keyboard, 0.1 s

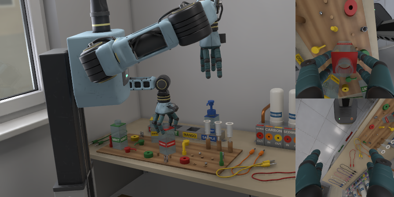R 197 225 1245, 0 100 0, 2 0 100, 112, tips 19 -66 131, 19 66 131, -19 66 131, -19 -66 131. L 39 554 1643, 0 100 0, -81 -1 -59, 50, tips 19 32 130, 19 -34 131, -19 -34 131, -19 33 131. Base. Camera 1482, -2 24 97, 100 8 0

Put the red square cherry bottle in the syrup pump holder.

L> d2 r15 w3 e2 x14
